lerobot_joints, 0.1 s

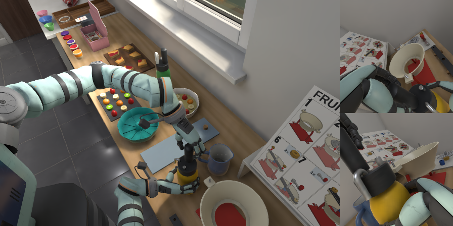R joints 58 -1 -92 71 12 -109 -134, 485 126 896, 79 57 -24, 58 -81 0, 60, tips 12 4 104, 17 76 105, 3 78 105. L joints 53 54 -39 108 94 -80 32, 491 135 1027, -2 -4 -100, -67 74 -2, 35, tips 13 -16 105, 18 -63 106, 4 -63 106. Torso joints 302. Base. Camera 407 -189 1594, 8 65 -76, 98 -21 -7
{"right_j1.pos": 58.3, "right_j2.pos": -1.3, "right_j3.pos": -91.8, "right_j4.pos": 71.0, "right_j5.pos": 11.8, "right_j6.pos": -109.4, "right_j7.pos": -134.0, "right_grip.pos": 74, "right_thumb_x.pos": 12.4, "right_thumb_y.pos": 4.2, "right_thumb_z.pos": 104.2, "right_index_x.pos": 16.9, "right_index_y.pos": 76.1, "right_index_z.pos": 105.0, "right_middle_x.pos": 3.1, "right_middle_y.pos": 77.6, "right_middle_z.pos": 105.0, "left_j1.pos": 53.2, "left_j2.pos": 53.6, "left_j3.pos": -39.2, "left_j4.pos": 108.4, "left_j5.pos": 94.1, "left_j6.pos": -80.0, "left_j7.pos": 32.0, "left_grip.pos": 43, "left_thumb_x.pos": 12.5, "left_thumb_y.pos": -15.7, "left_thumb_z.pos": 104.9, "left_index_x.pos": 17.7, "left_index_y.pos": -63.4, "left_index_z.pos": 105.5, "left_middle_x.pos": 3.6, "left_middle_y.pos": -62.9, "left_middle_z.pos": 105.5, "t1.pos": 302.2, "forward.pos": 0.0, "left.pos": 0.0, "turn_left.pos": 0.0}

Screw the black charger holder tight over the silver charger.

{"right_j1.pos": 58.4, "right_j2.pos": -1.2, "right_j3.pos": -91.7, "right_j4.pos": 71.0, "right_j5.pos": 11.8, "right_j6.pos": -109.4, "right_j7.pos": -134.1, "right_grip.pos": 56, "right_thumb_x.pos": 14.9, "right_thumb_y.pos": 46.1, "right_thumb_z.pos": 94.3, "right_index_x.pos": 16.6, "right_index_y.pos": 47.8, "right_index_z.pos": 102.0, "right_middle_x.pos": 3.4, "right_middle_y.pos": 62.5, "right_middle_z.pos": 103.4, "left_j1.pos": 56.5, "left_j2.pos": 53.4, "left_j3.pos": -45.5, "left_j4.pos": 115.8, "left_j5.pos": 78.5, "left_j6.pos": -90.6, "left_j7.pos": 73.4, "left_grip.pos": 44, "left_thumb_x.pos": 12.7, "left_thumb_y.pos": -15.5, "left_thumb_z.pos": 104.9, "left_index_x.pos": 17.6, "left_index_y.pos": -63.6, "left_index_z.pos": 105.5, "left_middle_x.pos": 3.7, "left_middle_y.pos": -62.8, "left_middle_z.pos": 105.5, "t1.pos": 302.0, "forward.pos": 0.0, "left.pos": 0.0, "turn_left.pos": 0.0}
